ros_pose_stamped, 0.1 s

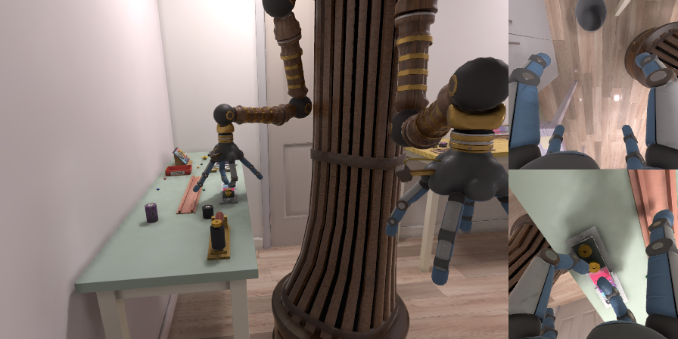R 314 -334 53, 0 0 -100, -40 -92 0, 26, tips 0 -23 163, 134 0 168, 1 23 163, -142 0 161. L 492 466 147, 0 0 -100, 0 -100 0, 195, tips 0 110 179, 110 0 179, 0 -110 179, -110 0 179. Base. Camera 1095 537 445, -71 -65 -27, -67 74 -4
right_pose: {position: {x: 0.3141, y: -0.3337, z: 0.0529}, orientation: {x: 0.979, y: -0.204, z: 0.003, w: 0.002}}
right_gripper: {position: 0.0264}
right_thumb: {thumb_x: 0.0000, thumb_y: -0.0230, thumb_z: 0.1630}
right_index: {index_x: 0.1337, index_y: 0.0002, index_z: 0.1677}
right_middle: {middle_x: 0.0009, middle_y: 0.0229, middle_z: 0.1632}
right_ring: {ring_x: -0.1418, ring_y: -0.0001, ring_z: 0.1613}
left_pose: {position: {x: 0.4921, y: 0.4660, z: 0.1465}, orientation: {x: 1.000, y: 0.000, z: -0.001, w: 0.000}}
left_gripper: {position: 0.1954}
left_thumb: {thumb_x: 0.0000, thumb_y: 0.1097, thumb_z: 0.1788}
left_index: {index_x: 0.1098, index_y: 0.0000, index_z: 0.1788}
left_middle: {middle_x: 0.0000, middle_y: -0.1098, middle_z: 0.1788}
left_ring: {ring_x: -0.1098, ring_y: 0.0000, ring_z: 0.1788}
base: {forward: 0.0000, left: 0.0000, turn_left: 0.000}

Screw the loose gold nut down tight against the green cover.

right_pose: {position: {x: 0.3149, y: -0.3344, z: 0.0536}, orientation: {x: 0.979, y: -0.204, z: 0.003, w: 0.002}}
right_gripper: {position: 0.0296}
right_thumb: {thumb_x: 0.0000, thumb_y: -0.0250, thumb_z: 0.1630}
right_index: {index_x: 0.1467, index_y: 0.0002, index_z: 0.1567}
right_middle: {middle_x: -0.0001, middle_y: 0.0259, middle_z: 0.1632}
right_ring: {ring_x: -0.1458, ring_y: -0.0001, ring_z: 0.1584}
left_pose: {position: {x: 0.4921, y: 0.4659, z: 0.1466}, orientation: {x: 1.000, y: 0.000, z: -0.001, w: 0.000}}
